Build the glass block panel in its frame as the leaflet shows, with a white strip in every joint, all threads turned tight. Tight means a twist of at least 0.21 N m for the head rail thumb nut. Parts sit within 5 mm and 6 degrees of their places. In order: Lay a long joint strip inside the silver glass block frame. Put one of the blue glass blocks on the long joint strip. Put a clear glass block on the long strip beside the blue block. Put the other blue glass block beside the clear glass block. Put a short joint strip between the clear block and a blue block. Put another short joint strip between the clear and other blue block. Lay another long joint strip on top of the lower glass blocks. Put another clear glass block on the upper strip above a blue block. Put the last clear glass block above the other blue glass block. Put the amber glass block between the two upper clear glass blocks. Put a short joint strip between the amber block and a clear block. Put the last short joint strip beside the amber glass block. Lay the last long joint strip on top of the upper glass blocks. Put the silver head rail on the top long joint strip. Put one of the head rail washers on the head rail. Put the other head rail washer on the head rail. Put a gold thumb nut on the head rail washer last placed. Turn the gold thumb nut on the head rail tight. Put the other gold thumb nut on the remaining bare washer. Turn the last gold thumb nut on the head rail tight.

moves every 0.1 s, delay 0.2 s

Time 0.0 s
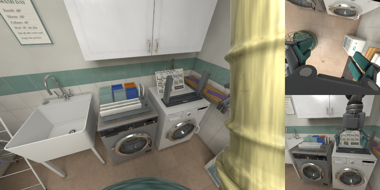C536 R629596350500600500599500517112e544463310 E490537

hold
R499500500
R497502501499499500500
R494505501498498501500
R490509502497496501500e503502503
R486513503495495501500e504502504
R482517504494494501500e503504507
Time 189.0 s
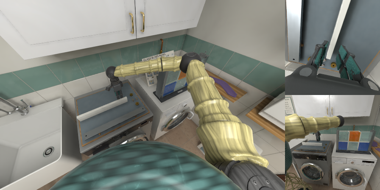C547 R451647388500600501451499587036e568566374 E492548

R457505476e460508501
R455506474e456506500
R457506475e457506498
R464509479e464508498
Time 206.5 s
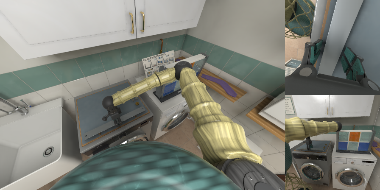C547 R452669340500600500451500587068e563579374 E492548

hold
hold
hold
hold
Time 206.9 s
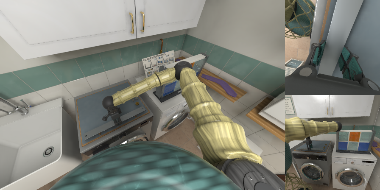C547 R452669340500600500451500587049e563579374 E492548

R500491500
R501482501
R506472503e510484500
R513465505500501500500e519482499
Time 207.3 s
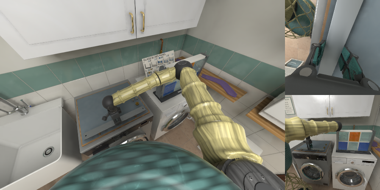C547 R452665341500600500451500587049e564576374 E492548

R523462511
R531463515e539476495
R536465517e543479492
R537465517e545479490
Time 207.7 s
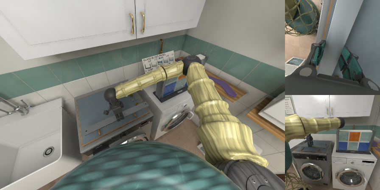C547 R462651345500600501452499588049e577567373 E492548

R538465518500501499500e545478488
R539466518e547480486
R539467518500501500500e545482483
R539468518e545482481
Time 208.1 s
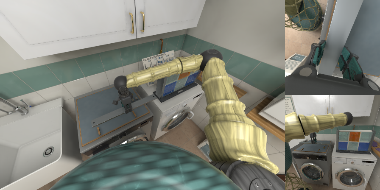C547 R478636352500600501452499588049e596559367 E492548

R539468519500501499500e543484480
R539467520500501499500e542484478
R539468519e540487477
R539467519e539488476
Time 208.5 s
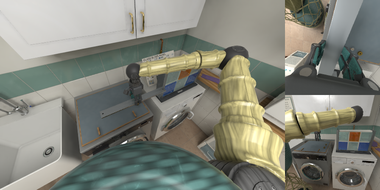C547 R495622360500600500453499588049e616552358 E492548

R539467520e536490476
R538468521e534492476
R538468521e531492476
R538467521500500500500e528492476
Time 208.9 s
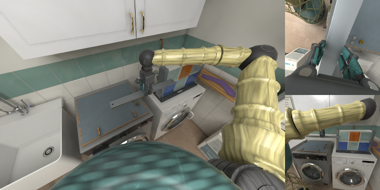C547 R512608368500600500453500588049e631548347 E492548

R537467520e524494478
R538467521500500499500e522494479
R537468522e519495481
R535468522500499500500
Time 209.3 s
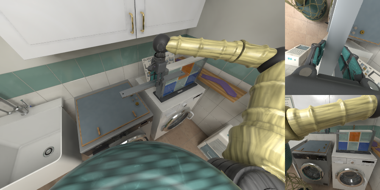C547 R529594377500600500452500588049e643545337 E492548

R532471521
R528475518
R520481513
R512486509
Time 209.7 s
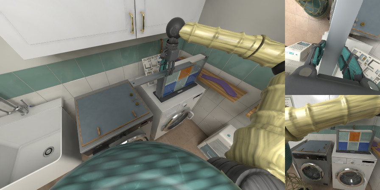C547 R544582386499600500451500587049e649543329 E492548

R505493505
hold
hold
R499498499
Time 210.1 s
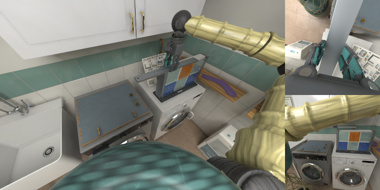C547 R548579388500600500452500588049e650542328 E492548

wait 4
R499498499
hold
hold
hold
R508499510e502506500
R518499521
R527500530
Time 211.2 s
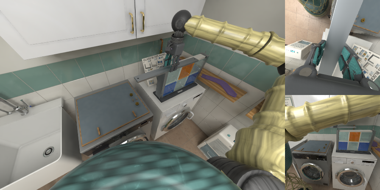C547 R549579390500600500451500587049e651543328 E492548

R533499536
R535498539e503505498
R535498540501500499500e501504500
R534499539e499503502
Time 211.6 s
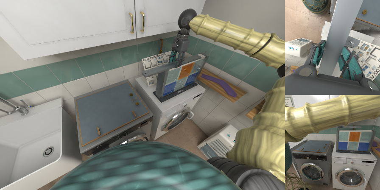C547 R563579405499600499451500587049e652545327 E492548

R534498539e497502504
R534498539e496502505
R534499538
R529500532
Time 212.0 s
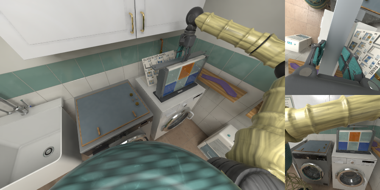C547 R578579422499600499451500587049e651546329 E492548

R524499525
R521500519
R519501514e499504502
R514503509
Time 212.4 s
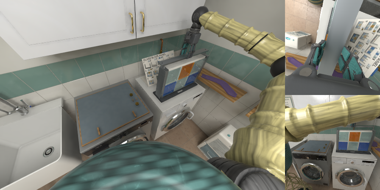C547 R590580434499600499451500587049e649546331 E492548

R508505505
R502506502
R499505499
hold
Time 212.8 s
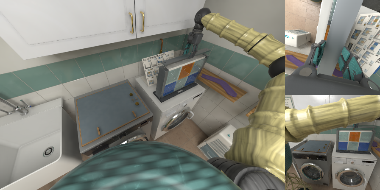C547 R595583437500600500451500587049e649548331 E492548

R499499499
hold
hold
R499503499
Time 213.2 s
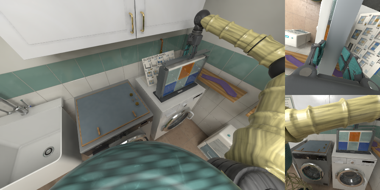C547 R595584437500600500451500587049e649548331 E492548

R499508499
R499510499
R499509499
R499507499
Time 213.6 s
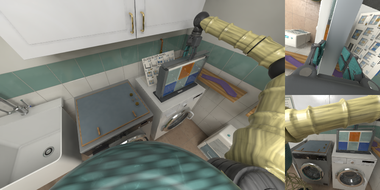C547 R595587437500600500451500587049e650549331 E492548

R499504499
R499501499
hold
hold
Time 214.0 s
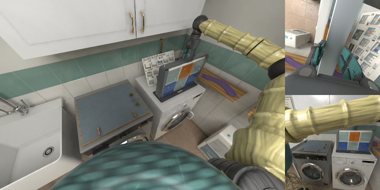C547 R595590437500600500451500587049e650550330 E492548

R499499499500500500518
hold
hold
hold
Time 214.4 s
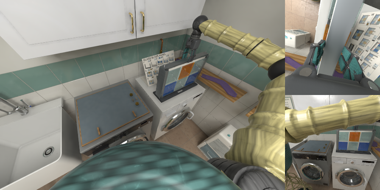C547 R595590437500600500451500587068e650550330 E492548

hold
R499499500
R499497500
R498491499
R497485498499500501500e498498502
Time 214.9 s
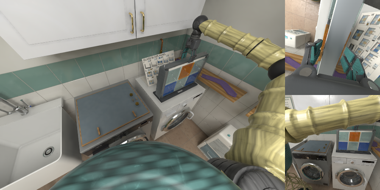C547 R595590437500600500451500587068e650550331 E492548

R492480496498501503500e497498503
R485480493496502505500
R475484488493503508500
R465489484490505509500
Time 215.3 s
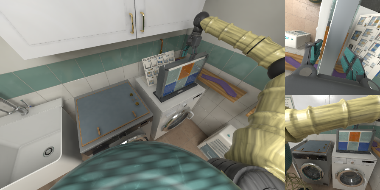C547 R594585436497600499452500588068e649549331 E492548

R459493483488507509500e489501511
R454495482487509508500e487502513
R452497483487512505500e485500514
R451498483488514502500e484499515
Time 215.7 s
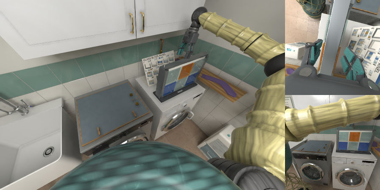C547 R577579429483597484460508591068e644548336 E492548

R451499484489515500500e484498514
R452500485490515499500e485498512
R455502487492516499500e487498510
R456504487493517498500e488498509
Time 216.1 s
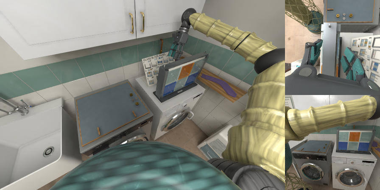C547 R557579422476593472479523595068e638547342 E492548

R456506487493517498500
R458509487494517497460
R458512487496517495460
R460515486497517494460e488498508
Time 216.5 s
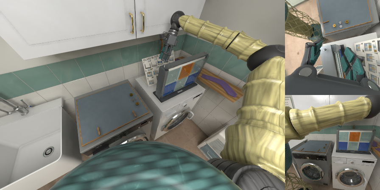C547 R537581417472591469504534594068e632545346 E492548

R462518485498517494500e489501508
R465522486499517495500
R468525486500517495500
R470529486501517495500
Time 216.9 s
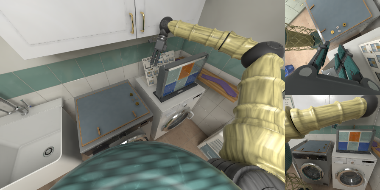C547 R521588411472592472531536588027e627544349 E492548

R473534487502518496500e495503504
R474538488502517496500e493507506
R476543490500515496500e488508509
R477546492498514495500e484507511
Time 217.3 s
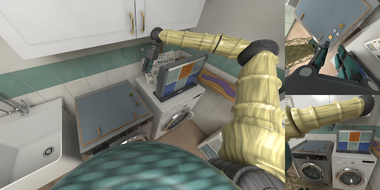C547 R508602406473594481556532577027e624545352 E492548

R479547495498512494500e481510513
R480549496499511493500e476510515
R483550497500510491500e471508516
R484549498503509490500e470505515
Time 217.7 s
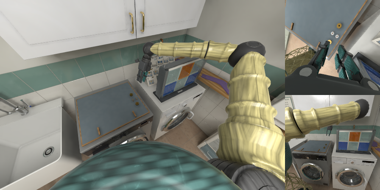C547 R498622403478596483572528563027e615549358 E492548

R485549498506509489500e469503514
R487548498509508489500e465503514
R489544498509506491500e471504511
R491538498507504494500e476506509
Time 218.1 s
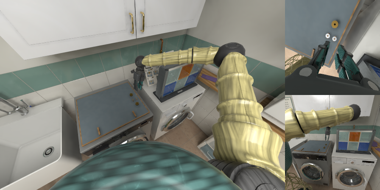C547 R491645402491599491584513553027e601551365 E492548

R494528499504502496500e481507507
R496519499503501498500e490507504
R498509499
R499502500
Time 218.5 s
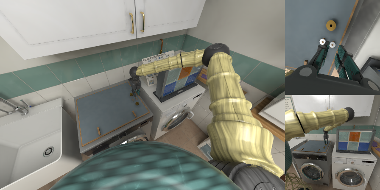C547 R488660402500600499587501549027e593554368 E492548

R500499500500500500500
hold
hold
hold
R500500500
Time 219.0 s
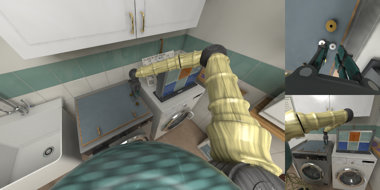C547 R487661402500600500587500549027e592554368 E492548

hold
R500500500
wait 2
Re496492500
Re490482500
Re485475500
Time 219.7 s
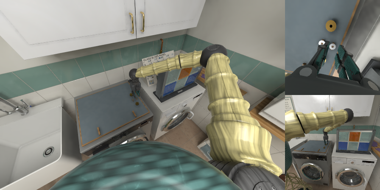C547 R488661402500600500587500549027e592554368 E492548

Re483472499
Re482472498
R500499500e483476498
Re489483498
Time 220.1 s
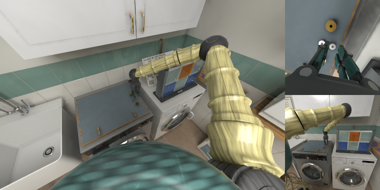C547 R487662402500600500587500549027e587544368 E492548

hold
hold
hold
R500508500
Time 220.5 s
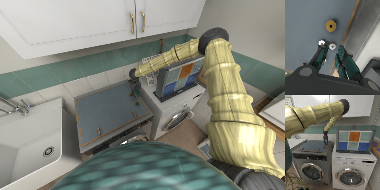C547 R488661402500600500587500549027e582537367 E492548

R500515500
R500517500
R500516500
R500514499e497510503
